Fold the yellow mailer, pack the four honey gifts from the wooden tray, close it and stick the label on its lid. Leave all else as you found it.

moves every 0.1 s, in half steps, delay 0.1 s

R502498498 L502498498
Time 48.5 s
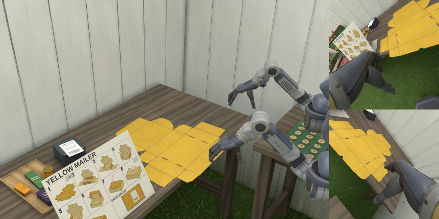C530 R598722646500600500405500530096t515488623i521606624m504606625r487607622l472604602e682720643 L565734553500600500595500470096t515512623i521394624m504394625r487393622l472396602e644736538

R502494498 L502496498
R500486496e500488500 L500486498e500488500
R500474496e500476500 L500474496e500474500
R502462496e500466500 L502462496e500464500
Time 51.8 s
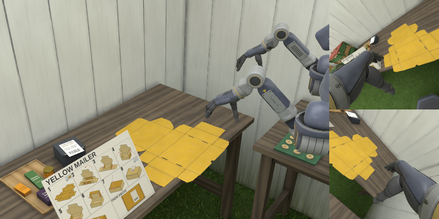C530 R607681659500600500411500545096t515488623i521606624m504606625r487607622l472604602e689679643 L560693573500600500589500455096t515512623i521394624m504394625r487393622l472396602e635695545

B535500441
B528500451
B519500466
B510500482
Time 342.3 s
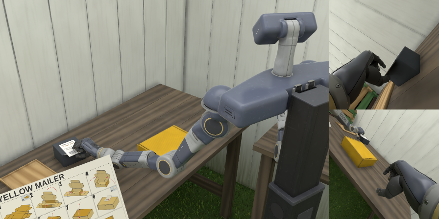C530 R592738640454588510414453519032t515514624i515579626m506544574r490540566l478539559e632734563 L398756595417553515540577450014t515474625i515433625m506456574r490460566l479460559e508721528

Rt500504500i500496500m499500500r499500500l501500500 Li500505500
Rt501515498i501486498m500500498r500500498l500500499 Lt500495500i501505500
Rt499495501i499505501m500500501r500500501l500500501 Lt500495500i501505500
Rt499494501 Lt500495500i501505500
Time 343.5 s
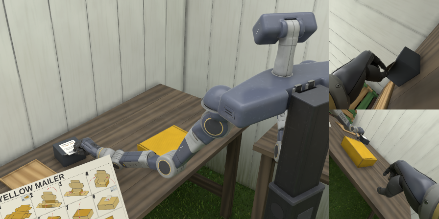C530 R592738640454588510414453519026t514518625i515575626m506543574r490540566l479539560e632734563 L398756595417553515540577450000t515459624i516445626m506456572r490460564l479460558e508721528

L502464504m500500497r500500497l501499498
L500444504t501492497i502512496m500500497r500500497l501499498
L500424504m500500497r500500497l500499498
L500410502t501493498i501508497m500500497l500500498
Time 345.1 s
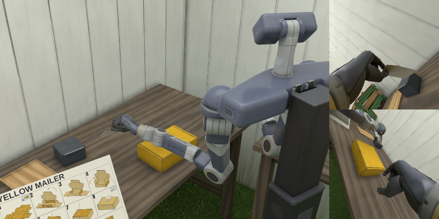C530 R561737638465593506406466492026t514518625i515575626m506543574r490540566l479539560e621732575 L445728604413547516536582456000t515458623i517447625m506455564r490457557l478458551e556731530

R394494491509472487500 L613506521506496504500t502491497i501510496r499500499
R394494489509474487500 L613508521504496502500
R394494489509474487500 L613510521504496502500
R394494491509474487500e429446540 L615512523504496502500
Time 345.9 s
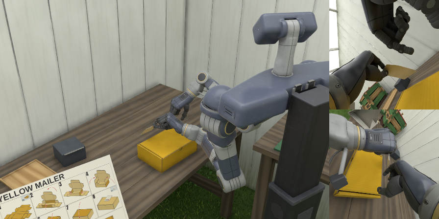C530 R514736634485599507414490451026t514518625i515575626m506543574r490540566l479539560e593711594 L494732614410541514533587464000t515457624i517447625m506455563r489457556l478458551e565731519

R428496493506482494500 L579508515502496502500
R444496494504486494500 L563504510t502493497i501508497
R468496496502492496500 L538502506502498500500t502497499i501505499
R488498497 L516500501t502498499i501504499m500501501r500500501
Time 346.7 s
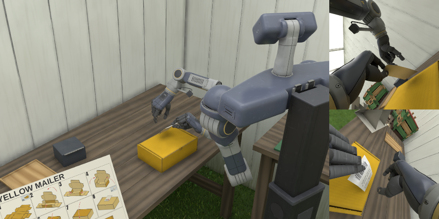C530 R497735633490599510422499437026t515518625i515575626m506543574r490540566l479539560e580689601 L513734618409539513533588467000t516459624i517447625m506456565r490458558l478459552e572728524

R502498498
hold
R504496496 L500498496
hold
R504496496
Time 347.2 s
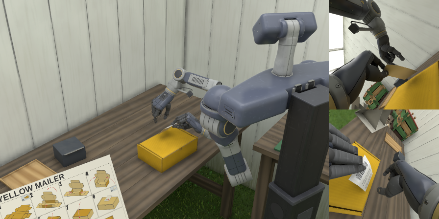C530 R497735633490599510422498437026t515518625i515575626m506543574r490540566l479539560e580690601 L513733618409539513533588467000t515459624i516447625m506456566r490458559l479459553e572728523

hold
hold
R504502496 L502502498
R513512487 L504520494
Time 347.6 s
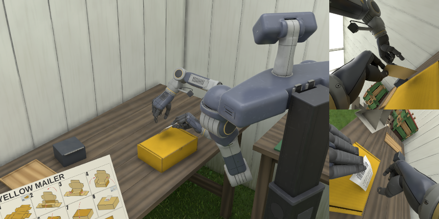C530 R497734633490599510422498437026t515518625i515575626m506543574r490540566l479539560e581691601 L513733618409539513533588467000t515459624i516447625m506456566r490458559l479459553e572728523

R523522477 L509536489
R528532474 L513542485
R524536475 L517542483
R521536477 L517538483
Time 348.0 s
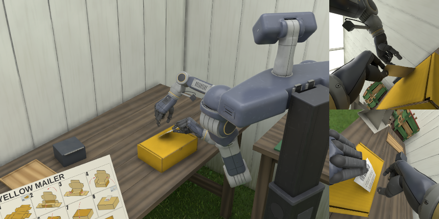C530 R501739629490599510422498437026t515518625i515575626m506543574r490540566l479539560e584699597 L515740616409539513533588467000t515459624i516447625m506456566r490458559l479459553e571729522

R521534479 L515536485
R519532479 L511530489
R517530481 L507524490
R515526485 L504512494500500500500
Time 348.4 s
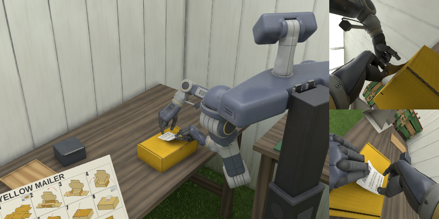C530 R505747625490599510422498437026t515518625i515575626m506543574r490540566l479539560e588708593 L518748613409539513533588467000t515459624i516447625m506456566r490458559l479459553e571729522

R511526489
R506524492
R502522494
R504528496t501500500 L502498498t500495498i501505498
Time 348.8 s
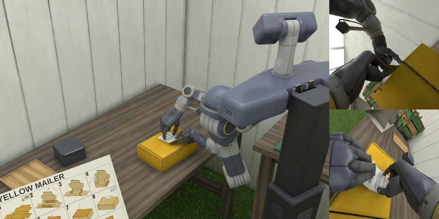C530 R507752623490599510422498438026t514518625i515575626m506543574r490540566l479539560e591711591 L518750613409539513533588467000t516459624i516447625m506456566r490458559l479459553e570729522

R504530496 Lt499493498i501505498
R504530498 Lt499490497i501506498m500500499r500499499l500499499
R504530498t502502500 Lt498489496i501506498m500500498r500499498
Lt498488496i501507497m500500497r500499498l500499498
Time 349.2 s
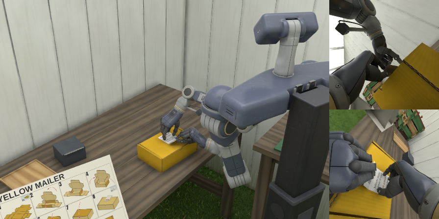C530 R507753623490599511422499438027t514517624i515575626m506543574r490540566l479539560e591711591 L518750612409539513533588466000t518461625i517448625m506456566r490458559l478459553e570729522

Li502508497r500499498
Rt502503501i500501500 Lt499491497i501506498r500500499
Lt500497499i500502499m500500501r500500501l500500501
Rt503504501 Lt500501500i499499500
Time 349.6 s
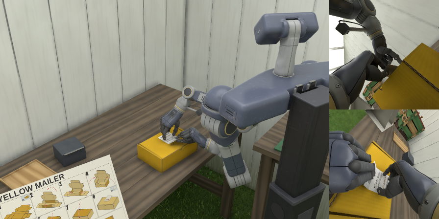C530 R507753623490599511422498438027t514517624i515575626m506543574r490540566l479539560e590711591 L518750613409539513533588466000t517459624i517448625m507455563r490457556l478458551e570729522

Lt500502500i499498500r500500501
Lt500503499i500496500
Lt500503499i500495500
Rt503504500 Lt499504499i499494500m500499503r500500502l501502503
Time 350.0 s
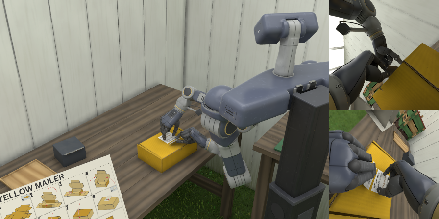C530 R507753623490599511422499438027t514517625i515575625m506543574r490540566l479539560e590711591 L518750612409539513533588467000t517464625i516446625m507455564r490457558l478458552e571729522

Lt498503499i499495500m500499504r500503504l500501503
Lt497502499m500501506r500503504l501502505
Li499498501m500501504r500501502
Rt503504500 Lt497498500r500500502l501501503
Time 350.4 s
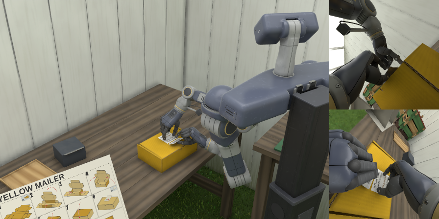C530 R507753623490599511422499438027t515518624i515576625m506543574r490540566l479539560e590711591 L518750613409539513533588467008t516470624i516440625m507455569r490460561l478460556e570729522

Ri499500500 L502498496m500500502r500500502
L506498492t498497500r500500502l500500502
Rt503505500 L509496489m500500502r500500502
L513494485t496496499r500500502
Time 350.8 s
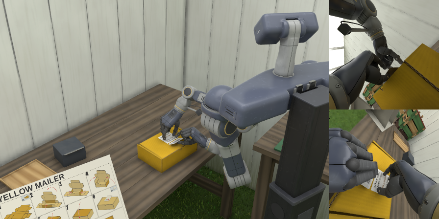C530 R507753623490599511422499438027t515518624i515576625m506543574r490540566l479539560e590711591 L519750612409539513533588467008t516470625i515439626m507456572r490460564l479461559e570729521

L519492481m499500502
L523488479t493495498
L532484474t491495498
Rt496504500 L532482472t491494497
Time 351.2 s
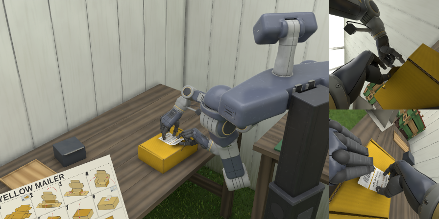C530 R507753623491599511422500438025t520519624i515576625m506543574r490540566l479539560e590711591 L521749609409539513533588467008t519470626i515439626m506456574r490460566l478461560e569730518

Rt492503501 L523486481t489493497
Rt491502501 Lt499499500
Rt491501501i501499500 Lt503503501
Rt491500500 Lt504503501
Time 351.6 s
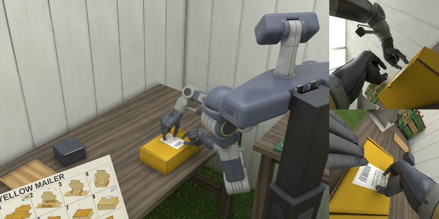C530 R508753622491599511422499438023t520521624i514576625m506543574r490540566l479539560e590711591 L526747605409539513533589467002t510465623i515439626m506456574r490460566l478461560e569731514

Rt490499500
Rt489499500
Rt488498500 L496502502
Rt487498500 L494504506
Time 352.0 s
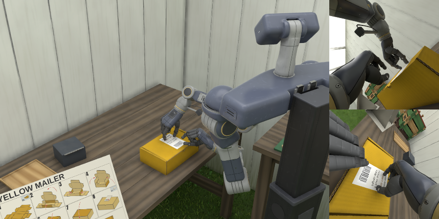C530 R508753622491599511421500438023t520521624i515575625m506543574r490540566l479539560e590711591 L526747605409539513533588467005t514468624i515439626m506456574r490460566l478461560e569731515

Rt487498499
Rt490497499
Rt493497500
Rt497498500i499502501
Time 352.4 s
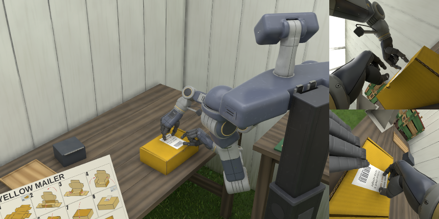C530 R507753622489599510422498438024t509519623i516574625m506543574r490540566l479539560e590711591 L525747606409539513533588467005t514468624i515439626m506456574r490460566l478461560e569731515

Rt500498501 L494502500
R504522504t502497501i499503501 L469498478497504488500e446518465
R504516504t503497501 L441490452492508473500e370528432
R502514502t505496501 L428484439490512467500e322514431
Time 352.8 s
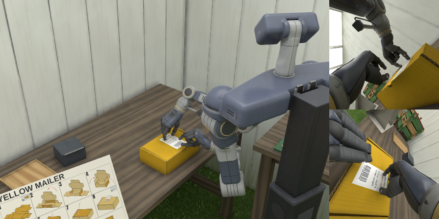C530 R508753622489599509422497437024t508520624i515575625m506543574r490540566l479539560e591711591 L522747604410542513536587466005t514468624i515439626m506456574r490460566l478461560e564732512

Rt506495501 L426488435488514465500e330490437
Rt506495501 L427504447490512469500e386478439
Rt506496501 L426524467491506479500e450480443
Rt507496501 L449536485495502490500e488490465
